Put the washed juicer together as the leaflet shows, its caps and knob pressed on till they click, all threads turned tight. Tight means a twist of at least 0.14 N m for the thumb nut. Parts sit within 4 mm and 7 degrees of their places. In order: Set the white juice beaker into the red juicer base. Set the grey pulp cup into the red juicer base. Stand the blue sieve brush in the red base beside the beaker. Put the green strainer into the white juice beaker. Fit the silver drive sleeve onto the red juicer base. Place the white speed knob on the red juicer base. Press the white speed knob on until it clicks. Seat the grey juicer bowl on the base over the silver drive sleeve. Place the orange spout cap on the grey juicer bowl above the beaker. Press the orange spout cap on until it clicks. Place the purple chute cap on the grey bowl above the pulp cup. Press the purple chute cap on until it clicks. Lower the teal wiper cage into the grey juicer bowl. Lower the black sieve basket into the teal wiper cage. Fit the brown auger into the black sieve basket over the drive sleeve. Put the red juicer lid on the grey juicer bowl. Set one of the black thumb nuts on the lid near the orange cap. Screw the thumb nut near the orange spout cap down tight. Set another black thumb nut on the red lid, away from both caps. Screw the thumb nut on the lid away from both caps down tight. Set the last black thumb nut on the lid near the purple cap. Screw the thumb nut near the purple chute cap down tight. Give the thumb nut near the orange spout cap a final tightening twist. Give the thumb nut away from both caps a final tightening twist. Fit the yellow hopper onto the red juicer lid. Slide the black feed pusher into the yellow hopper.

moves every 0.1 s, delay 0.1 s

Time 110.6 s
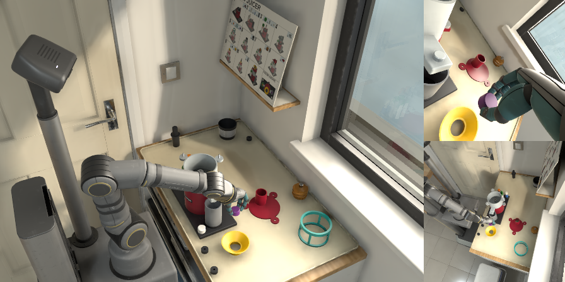C538 R518750481501600499574500567024t512520604i518557605m503556605e431679441

R461484542500495501500
R465494537501495500500
R471502529501495501500
R483505518
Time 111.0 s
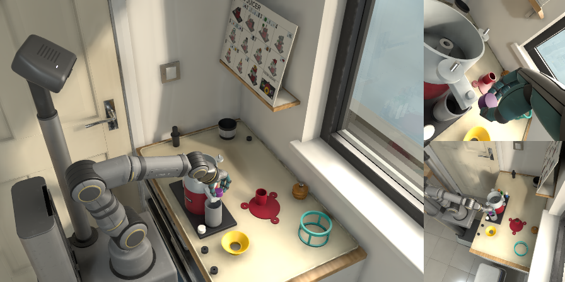C538 R506745494501600499571500571024t512520604i518557605m503556605e422681438

R493503508500498501500
hold
R501500500
hold
hold
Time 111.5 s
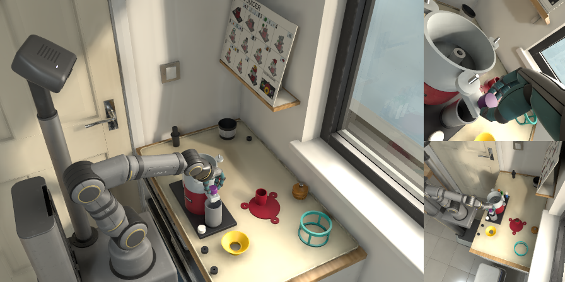C538 R501747499500600499568500573024t512520604i518557605m503556605e421681437

hold
hold
R502501499
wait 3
R501503501502500501500
